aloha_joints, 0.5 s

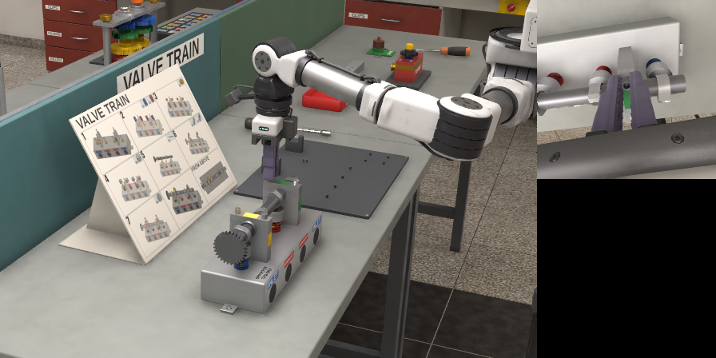R joints -86 93 81 104 -95 -98 157, 652 271 1019, 1 -1 -100, 6 -100 1, 9. Torso joints 684. Base. Camera 146 1753 1671, 30 -87 -39, -94 -34 3
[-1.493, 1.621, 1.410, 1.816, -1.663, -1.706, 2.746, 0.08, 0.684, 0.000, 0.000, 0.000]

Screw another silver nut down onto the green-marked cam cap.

[-1.493, 1.621, 1.410, 1.820, -1.662, -1.706, 2.745, 0.22, 0.684, 0.000, 0.000, 0.000]
